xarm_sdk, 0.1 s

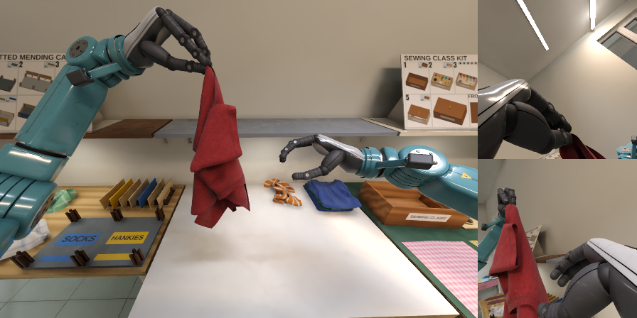R 475 -117 1192, -17 90 -41, 81 37 47, 37, tips 15 21 124, 21 73 125, 4 73 125. L 490 63 1391, -12 -87 -47, 7 46 -88, 0, tips 16 -38 125, 22 -50 126, 4 -47 126. Base. Head 0 28. Camera 168 0 1368, 89 0 -46, 0 -100 0
right.set_servo_cartesian([474.7, -116.5, 1192.4, 131.2, -51.6, 156.2])
right.set_gripper_position(329)
right.move_thumb(15.2, 20.9, 123.9)
right.move_index(21.2, 73.1, 125.1)
right.move_middle(4.1, 73.0, 125.1)
left.set_servo_cartesian([490.4, 63.3, 1390.6, -118.0, 0.2, 171.8])
left.set_gripper_position(0)
left.move_thumb(15.5, -37.9, 125.0)
left.move_index(22.2, -49.7, 125.5)
left.move_middle(3.9, -47.3, 125.8)
base.move(0.0, 0.0, 0.0)
head.move(0.0, 27.5)

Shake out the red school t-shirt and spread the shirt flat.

right.set_servo_cartesian([477.0, -112.2, 1203.6, 131.8, -59.7, 155.2])
right.set_gripper_position(330)
right.move_thumb(15.3, 20.9, 123.7)
right.move_index(21.2, 73.5, 125.2)
right.move_middle(4.1, 73.2, 124.7)
left.set_servo_cartesian([490.6, 63.4, 1390.8, -117.9, 0.2, 171.8])
left.move_thumb(19.5, -71.7, 108.6)
left.move_index(18.2, -28.0, 114.8)
left.move_middle(5.7, -36.5, 119.0)
